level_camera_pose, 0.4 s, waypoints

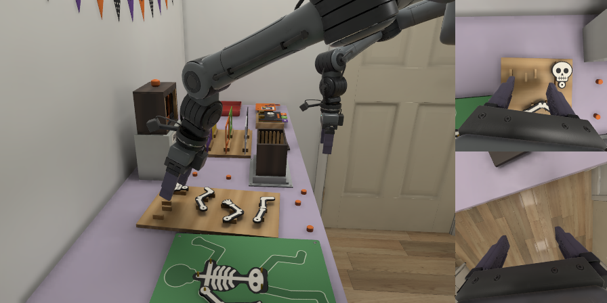R 345 419 1093, -1 100 -1, 18 1 98, 94. L -129 368 696, -35 93 12, 32 0 95, 66. Base. Camera 441, 0 37 93, 100 1 0
R586605523499600499518501598094 L468592424465593512532500595066 B500500500

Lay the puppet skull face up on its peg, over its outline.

L461594445464593507518500598066
